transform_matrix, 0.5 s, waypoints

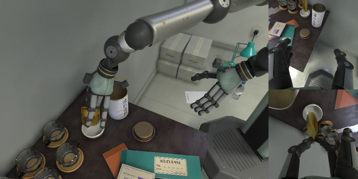R 855 -90 168, 49 3 -87, -7 100 -1, 0, tips 0 -7 145, 23 88 141, 0 9 148, -23 77 145. L 490 -12 189, 66 -30 -69, -42 -91 0, 124, tips 0 72 145, 23 -70 147, 0 -70 147, -23 -70 147. Camera 840 365 719, -21 -64 -74, -95 31 0
right matrix: -0.868 -0.073 0.492 0.855 -0.067 0.997 0.030 -0.090 -0.493 -0.007 -0.870 0.168; gripper: 0.000; thumb: 0.000 -0.007 0.145; index: 0.023 0.088 0.141; middle: 0.000 0.009 0.148; ring: -0.023 0.077 0.145
left matrix: 0.627 -0.416 0.658 0.490 -0.291 -0.909 -0.298 -0.012 0.723 -0.005 -0.691 0.189; gripper: 0.124; thumb: 0.000 0.072 0.145; index: 0.023 -0.070 0.147; middle: 0.000 -0.070 0.147; ring: -0.023 -0.070 0.147

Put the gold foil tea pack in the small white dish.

right matrix: -0.867 -0.074 0.492 0.853 -0.068 0.997 0.030 -0.089 -0.493 -0.007 -0.870 0.148; thumb: 0.000 0.008 0.138; index: 0.023 0.089 0.140; middle: 0.000 -0.015 0.135
left matrix: 0.627 -0.416 0.658 0.489 -0.291 -0.909 -0.298 -0.012 0.723 -0.005 -0.691 0.189; index: 0.023 -0.069 0.147
